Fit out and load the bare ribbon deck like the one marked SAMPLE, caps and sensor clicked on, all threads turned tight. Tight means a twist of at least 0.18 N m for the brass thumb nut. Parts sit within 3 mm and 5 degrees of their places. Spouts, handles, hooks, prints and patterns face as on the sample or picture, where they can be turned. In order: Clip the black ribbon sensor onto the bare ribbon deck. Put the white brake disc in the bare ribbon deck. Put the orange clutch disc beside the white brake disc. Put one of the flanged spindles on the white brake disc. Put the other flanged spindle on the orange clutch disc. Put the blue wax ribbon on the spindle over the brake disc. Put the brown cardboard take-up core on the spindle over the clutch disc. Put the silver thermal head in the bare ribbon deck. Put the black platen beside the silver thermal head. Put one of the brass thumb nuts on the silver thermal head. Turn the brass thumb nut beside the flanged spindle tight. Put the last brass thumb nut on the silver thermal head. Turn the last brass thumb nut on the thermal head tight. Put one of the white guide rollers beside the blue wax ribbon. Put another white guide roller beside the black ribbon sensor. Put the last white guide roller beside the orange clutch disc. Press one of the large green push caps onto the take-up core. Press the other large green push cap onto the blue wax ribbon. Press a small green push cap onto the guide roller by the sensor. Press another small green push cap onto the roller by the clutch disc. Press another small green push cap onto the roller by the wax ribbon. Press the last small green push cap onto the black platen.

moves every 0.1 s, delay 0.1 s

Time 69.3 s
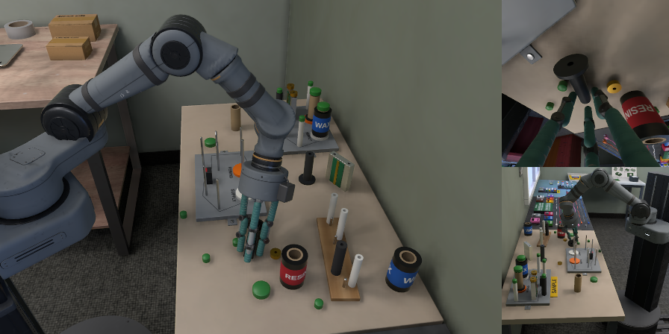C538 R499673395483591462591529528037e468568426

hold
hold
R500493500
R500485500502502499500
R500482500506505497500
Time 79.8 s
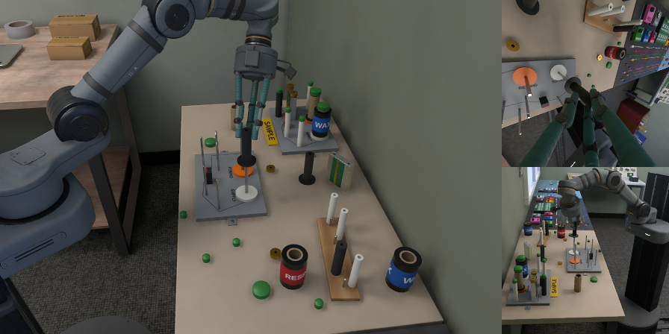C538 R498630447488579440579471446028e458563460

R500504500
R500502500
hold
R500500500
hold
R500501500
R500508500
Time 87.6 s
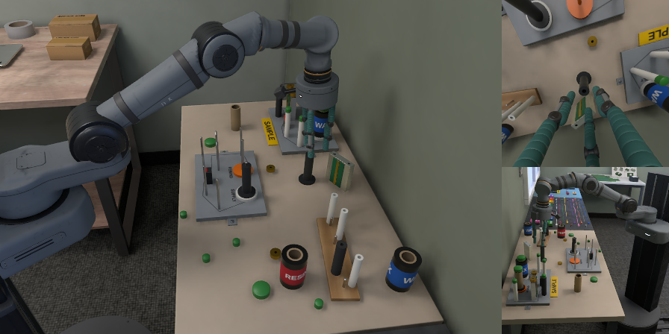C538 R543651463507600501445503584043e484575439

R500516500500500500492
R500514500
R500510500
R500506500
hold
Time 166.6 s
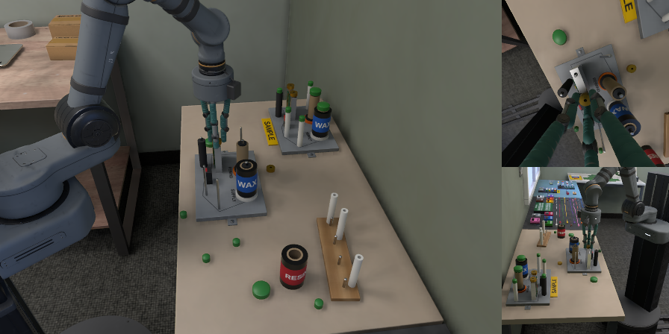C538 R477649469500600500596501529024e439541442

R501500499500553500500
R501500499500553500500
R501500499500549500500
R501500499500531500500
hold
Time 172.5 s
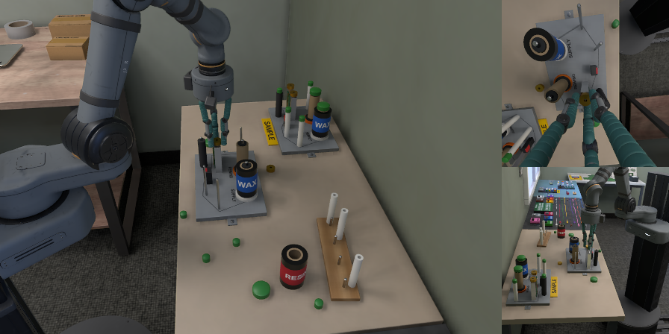C538 R477649469500600500414500449024e446542433

R500500500500555500500
R500500500500555500500
R500500500500555500500
R500500500500555500500
R500500500500555500500
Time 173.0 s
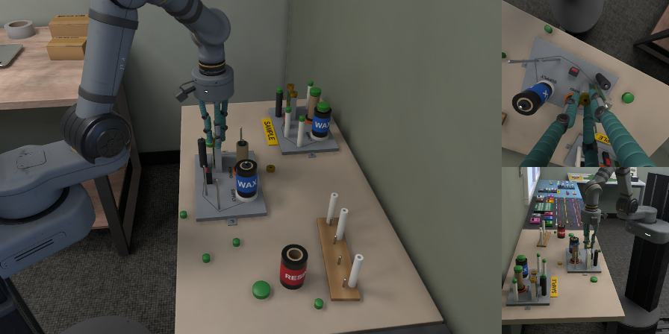C538 R477649469499600500411500546024e444541436

R500500500500555500500
R500500500500555500500
R500500500500555500500
R500500500500555500500
R500500500500555500500
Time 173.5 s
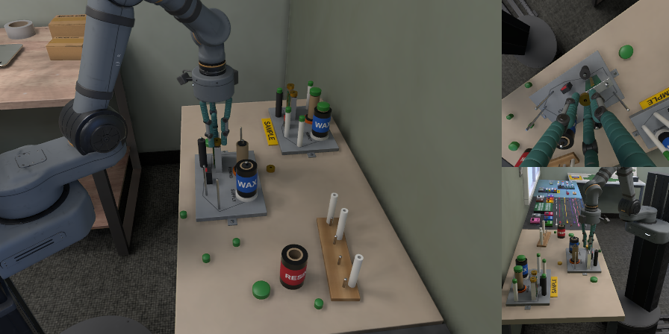C538 R477649469499600500503500600024e442541439

R500500500500555500500
R500500500500555500500
R501500500500555500500
R501500499500554500500
R501500499500554500500
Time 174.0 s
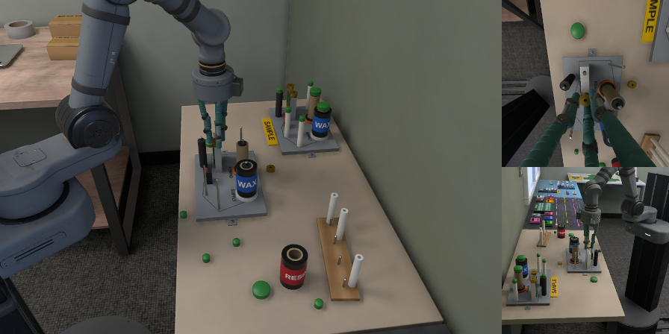C538 R477649469499600500581501559024e439541441

R501500500500555500500
R501500500500555500500
R501500499500555500500
R501500499500553500500
R501500499500537500500
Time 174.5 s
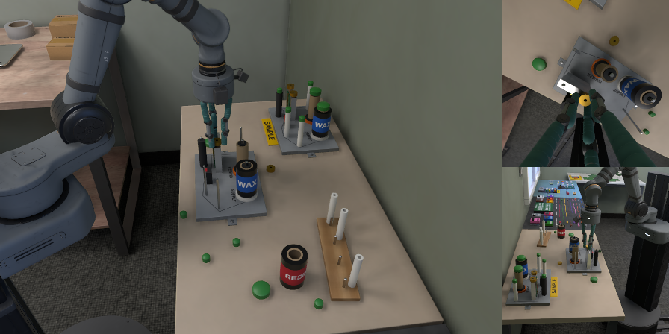C538 R477649469499600500593501463024e437542444

hold
R501499499500503500500
hold
R500500500
hold
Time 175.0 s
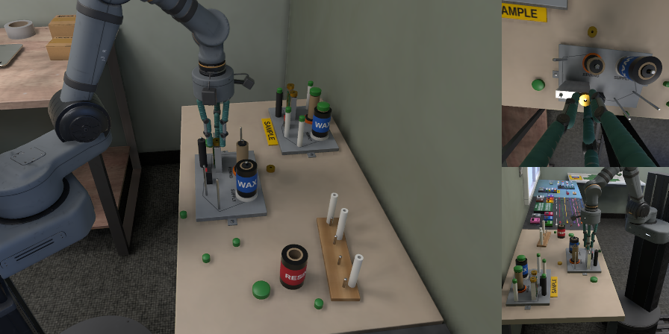C538 R477649469499600500582501442024e437542444

hold
hold
R500500500500500500510
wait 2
R500500500
hold
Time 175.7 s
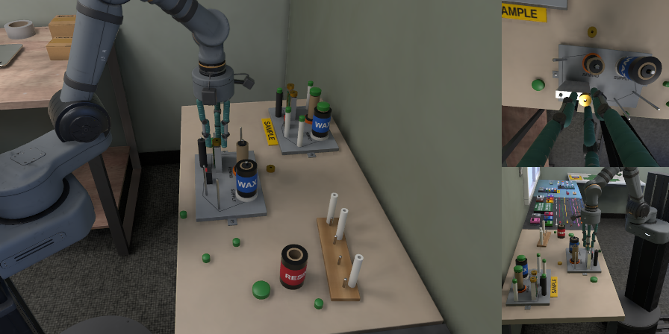C538 R477649469499600500581501442034e437542444

R500500500500485500500
R500500500500463500500
R501500499500450500500
R501499499500446500500
R500500500500445500500
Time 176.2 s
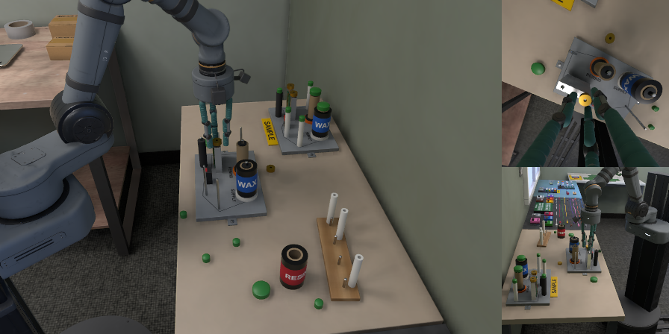C538 R478649469500600500600500503034e438541443

R499500500500445500500
R500500500500445500500
R500500500500445500500
R500500500500446500500
R500500500500446500500
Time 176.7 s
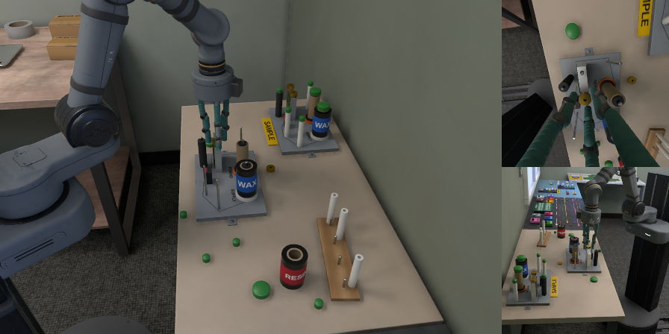C538 R477649469500600500558500581034e440541440

R500500500500445501500
R500500500500445501500
R500500501500445500500
R500500501501445500500
R500500500500446501500
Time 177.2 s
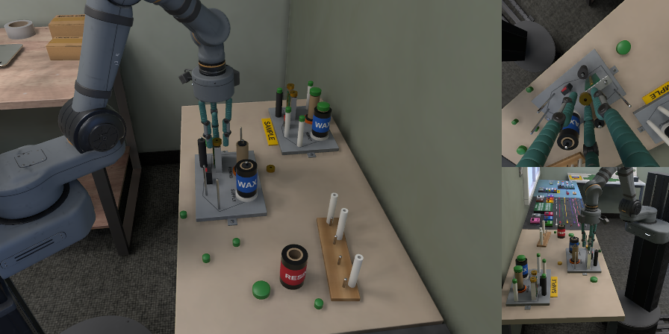C538 R477649469500600500462500592034e442541438

R500500499500446501500
R500500500500445500500
R500500500500445500500
R500500500500445500500
R500500500500445500500
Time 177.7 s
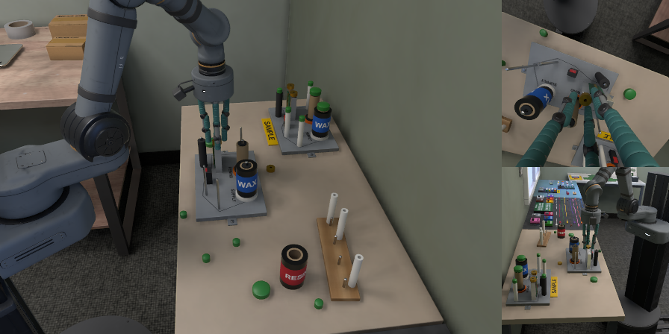C538 R477649469500600500401500516034e444541435

R500500500500446500500
R500500500500446500500
R500500500500445501500
R500500500500445500500
R500500500500445500500
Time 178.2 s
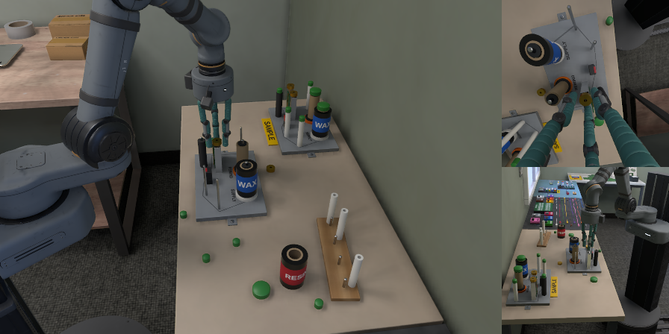C538 R477649469499600500434500425034e446542433

R500500500500446500500
R500500500500460500500
R500500500500481500500
hold
hold
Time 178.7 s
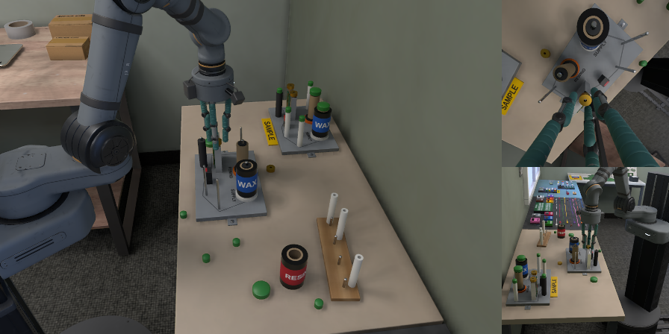C538 R477649469500600500495500400034e447542432

R500500500500500500480
hold
hold
hold
hold
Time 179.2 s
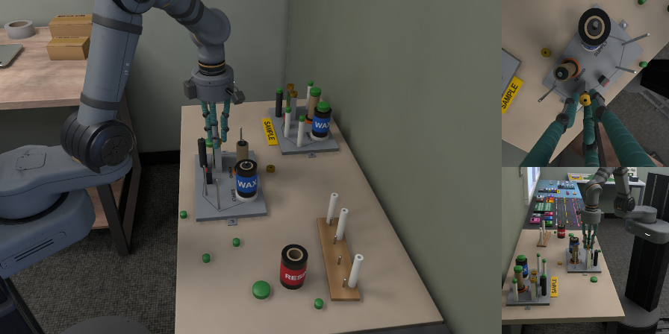C538 R477649469500600500496500400025e447542432

hold
R500500500500501500500
R500500500500514500500
R500500500500536500500
R500500500500550500500
